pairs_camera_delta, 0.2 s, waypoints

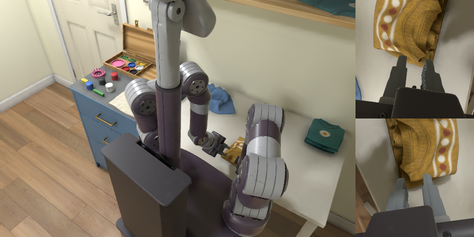R 290 196 1141, 22 13 97, 52 -86 0, 24. L 209 141 1197, 59 35 73, -51 86 0, 24. Base. Camera 1751, 0 -73 -68

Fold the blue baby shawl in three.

R: position x=+2 y=-8 z=-11 rotation rx=-0.5 ry=-0.3 rz=+0.4 grip=+1 | L: position x=-3 y=-10 z=-8 rotation rx=-0.6 ry=-0.4 rz=+0.4 | base forward=+0 left=+0 turn_left=+0.0
